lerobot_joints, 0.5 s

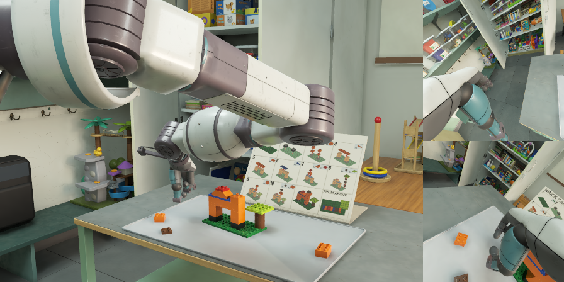R joints 81 40 -90 103 27 -68 81, 726 -101 85, 4 0 -100, 100 -7 4, 12, tips 24 35 133, 26 81 135, 9 54 93. L joints 94 51 -59 118 54 -106 73, 683 236 466, 0 0 -100, -93 -37 0, 119, tips 22 14 152, 30 -130 154, 6 -130 154. Torso joints 521. Camera -559 -514 522, 96 23 -18, 24 -97 -1
{"right_j1.pos": 81.5, "right_j2.pos": 39.9, "right_j3.pos": -90.2, "right_j4.pos": 103.0, "right_j5.pos": 27.3, "right_j6.pos": -68.3, "right_j7.pos": 81.2, "right_grip.pos": 10, "right_thumb_x.pos": 23.9, "right_thumb_y.pos": 35.3, "right_thumb_z.pos": 132.7, "right_index_x.pos": 26.1, "right_index_y.pos": 81.1, "right_index_z.pos": 135.3, "right_middle_x.pos": 8.9, "right_middle_y.pos": 54.3, "right_middle_z.pos": 92.5, "left_j1.pos": 94.3, "left_j2.pos": 51.3, "left_j3.pos": -59.0, "left_j4.pos": 117.6, "left_j5.pos": 53.8, "left_j6.pos": -105.7, "left_j7.pos": 73.4, "left_grip.pos": 100, "left_thumb_x.pos": 21.6, "left_thumb_y.pos": 13.5, "left_thumb_z.pos": 151.9, "left_index_x.pos": 29.9, "left_index_y.pos": -129.6, "left_index_z.pos": 153.6, "left_middle_x.pos": 5.8, "left_middle_y.pos": -130.2, "left_middle_z.pos": 154.5, "t1.pos": 520.7}

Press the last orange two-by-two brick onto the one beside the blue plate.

{"right_j1.pos": 79.8, "right_j2.pos": 32.5, "right_j3.pos": -93.0, "right_j4.pos": 95.1, "right_j5.pos": 26.1, "right_j6.pos": -58.2, "right_j7.pos": 74.2, "right_grip.pos": 10, "right_thumb_x.pos": 23.9, "right_thumb_y.pos": 35.6, "right_thumb_z.pos": 132.0, "right_index_x.pos": 26.1, "right_index_y.pos": 81.2, "right_index_z.pos": 135.4, "right_middle_x.pos": 8.9, "right_middle_y.pos": 54.2, "right_middle_z.pos": 92.1, "left_j1.pos": 94.3, "left_j2.pos": 51.2, "left_j3.pos": -59.0, "left_j4.pos": 117.7, "left_j5.pos": 53.8, "left_j6.pos": -105.7, "left_j7.pos": 73.4, "left_grip.pos": 100, "left_thumb_x.pos": 21.6, "left_thumb_y.pos": 13.5, "left_thumb_z.pos": 151.9, "left_index_x.pos": 29.9, "left_index_y.pos": -129.6, "left_index_z.pos": 153.6, "left_middle_x.pos": 5.8, "left_middle_y.pos": -130.2, "left_middle_z.pos": 154.5, "t1.pos": 520.4}
